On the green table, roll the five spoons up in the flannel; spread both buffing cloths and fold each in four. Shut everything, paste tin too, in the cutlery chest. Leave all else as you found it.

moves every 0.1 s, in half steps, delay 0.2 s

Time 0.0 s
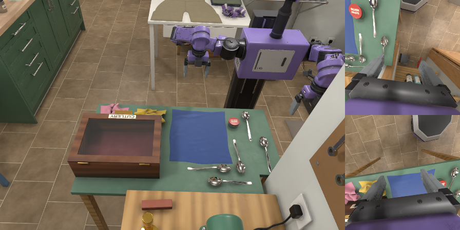C547 R534690493500600500600500499094e514674565 L642679422500600500600500499094e686654488

hold
R500496500 L500496500
R500484500e500486500 L500486500e500486500
R500470500e500470500 L500470500e502468499
R500452500e500452500 L500450500e502452499
R503436501e500438500 L501436502e490442504
R503430501e501434497 L501430502e479442508
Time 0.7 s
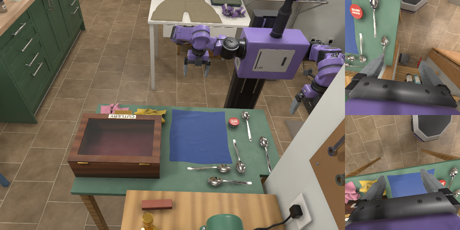C547 R534687493500600500600500499094e514670565 L642676422500600500600500499094e685650488

R501432502e501438497 L500434500e479444508
R500438500e500442500 L500438500e489444505
R500442500e500444500 L500442500e498444501
R500442500e500442500 L500442500e494444502
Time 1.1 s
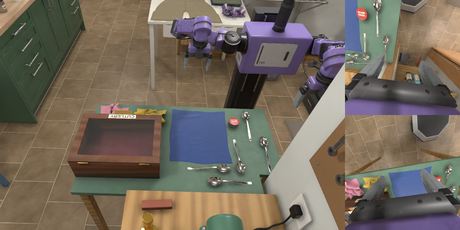C547 R534677494500600500600500499094e514660565 L642666422500600500600500499094e683641489

R500444500e500444500 L502444499e500444500
R500444500e500444500 L500444500e502442499
R500442500e500442500 L500442500e503442498
R500442500e500442500 L500444500e506440498
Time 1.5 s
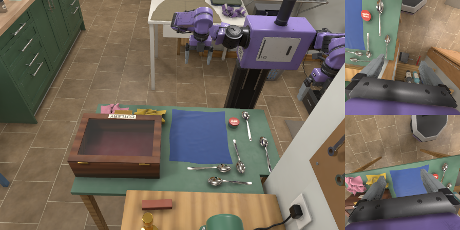C547 R534668494500600500600500499094e514651565 L642657422500600500600500499094e682632489

R500450500e499446503 L502450499e517442494
R500464500e499458503 L502464499e523452492
Le519470493
L500492500
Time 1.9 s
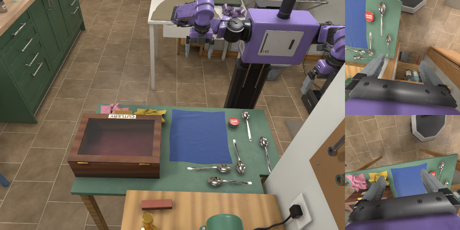C547 R534659493500600500600500499094e514643565 L642648422500600500600500499094e684623488

hold
hold
hold
hold
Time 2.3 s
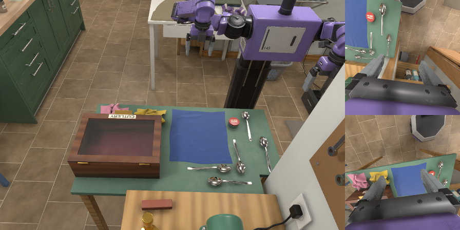C547 R534658493500600500600500499094e514642565 L642647422500600500600500499094e686621487

hold
B500500497
B500500491
B500500482
B500500473
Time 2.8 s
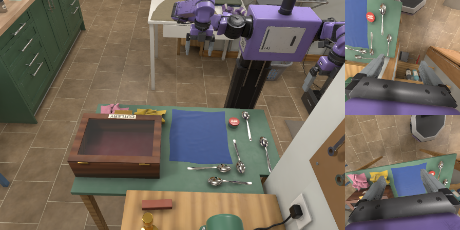C547 R534657494500600500600500498094e514642566 L641647422500600500600500498094e685621487

R499500503 B500500465
L497500502 B500500458
R499500503 B500500451
B500500444
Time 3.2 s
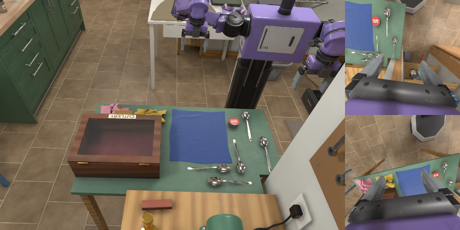C547 R527658505500600500599500489094e515642579 L627647424500600500599500489094e677621484

R499498503 B500500438
L498498501 B500500433
B500500428
B500500423
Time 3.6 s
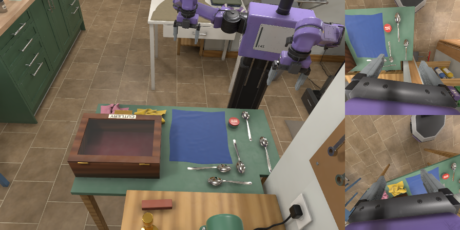C547 R518657527500600500596500472094e519642602 L602647429500600500596500472094e662622480

R499500503 B500500419
B500500417
B500500415
L501500502 B500500413
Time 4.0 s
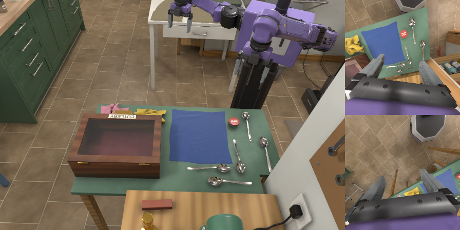C547 R512658558500600500587500451094e530642630 L571647443500600500587500451094e641622480

B500500412
B500500413
B500500415
B500500417
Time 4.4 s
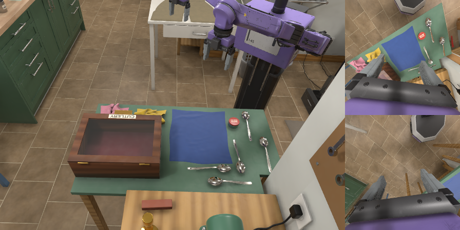C547 R514658592500600500572500431094e550642658 L542647466500600500572500430094e619622484

B500500419
B500500422
B500500427
B500500432
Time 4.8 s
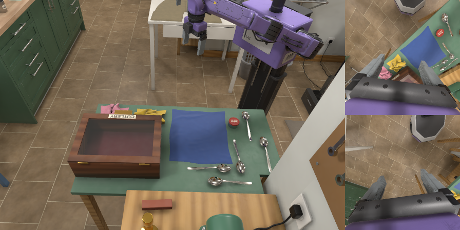C547 R523658623500600500554500416094e574642678 L522647494500600500554500416094e600622492

B500500438
R501498497 B500500443
L501498497 B500500450
B500500457
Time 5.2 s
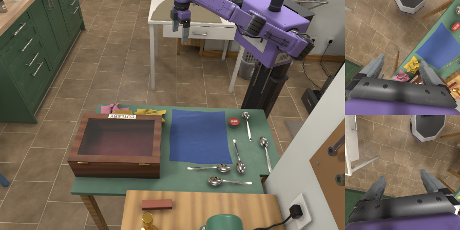C547 R536657645500600500537500407094e595642689 L510647518500600500537500407094e587622502

R501500497 B500500466
L501500497 B500500473
R500500496 B500500481
L501500494 B500500489
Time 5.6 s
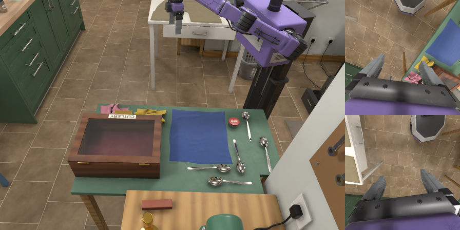C547 R545657656500600500527500404094e608642694 L506646533500600500527500404094e580622509

R498500497 B502500497
B507500500
B515500501
B524500500
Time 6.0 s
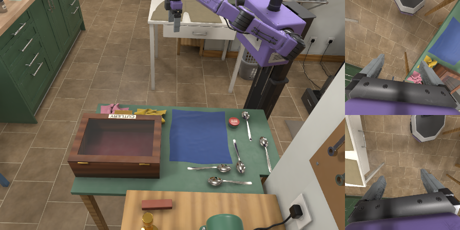C547 R546657657500600500525500403094e609642695 L505646535500600500525500403094e578621509

B533500500
B541500500
B548500500
B554500499
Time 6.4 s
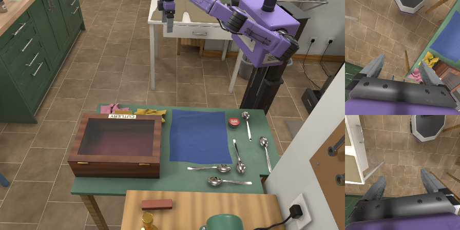C547 R533657654500600500525500403094e597642691 L492646532500600500525500403094e566621506

B560500499
B565500499
B569500499
B572500498
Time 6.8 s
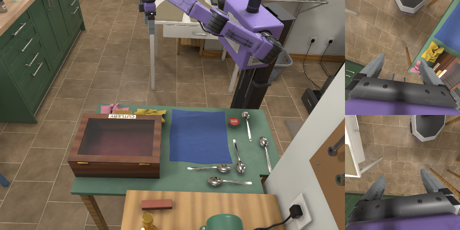C547 R510657648500600500525500403094e574642685 L468646526500600500525500403094e542621500

B574500498
B574500499
B573500499
B571500499
